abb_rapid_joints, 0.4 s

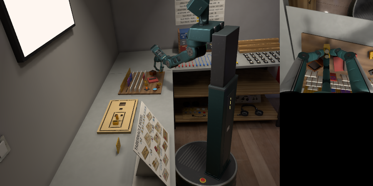R joints 22 53 55 -33 -84 -127, 605 -280 79, 0 0 -100, -19 98 0, 16, tips 0 -15 152, 16 9 152, -13 8 151. Torso joints 605. Base. Camera -633 1379 992, 60 -64 -48, -77 -63 -11
MoveAbsJ [22.3,53.0,55.0,-32.6,-84.3,-127.2], vmax, fine, tool0;
g_MoveTo 15.8;
Set_thumb [0.0,-15.1,152.4];
Set_index [15.9,9.2,152.2];
Set_middle [-13.1,7.6,151.3];
Set_torso [605.2];
Set_base [0.0,0.0,0.0];

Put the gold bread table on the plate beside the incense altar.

MoveAbsJ [16.3,48.9,70.8,-33.0,-94.5,-134.8], vmax, fine, tool0;
g_MoveTo 1.3;
Set_thumb [1.0,-1.1,145.4];
Set_index [0.0,-2.8,142.3];
Set_middle [-0.1,0.6,144.3];
